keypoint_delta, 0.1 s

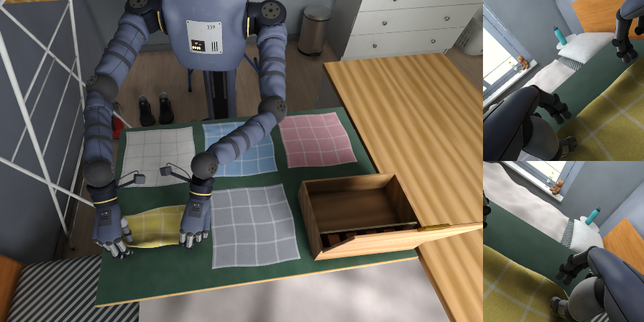R -320 775 256, 13 98 -17, 10 -18 -98, 26, tips 15 26 124, 24 68 125, 7 67 126, -10 41 66, -22 39 59. L -147 775 280, -12 98 -18, 11 19 98, 26, tips 15 -26 124, 24 -67 126, 6 -67 125, -10 -40 66, -21 -39 60. Base. Camera 799, 0 82 58, 100 0 0

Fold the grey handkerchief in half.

R500488500499502513502497486t500493500i500507500m500507500r500500499l500500500 L500488500501502514498497486t500507500i500493500m500493500r500500500l501500499
